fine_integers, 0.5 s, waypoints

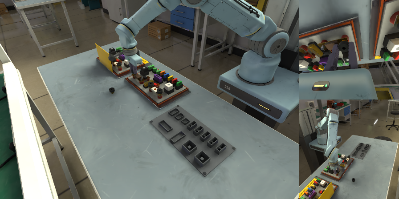R 508 -391 66, 1 0 -100, -4 -100 0, 25. Base. Camera 871 320 533, -41 -64 -65, -81 58 -6
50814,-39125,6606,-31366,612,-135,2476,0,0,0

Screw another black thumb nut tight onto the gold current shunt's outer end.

50024,-39553,6600,-30865,5681,-81,4090,1,26,0
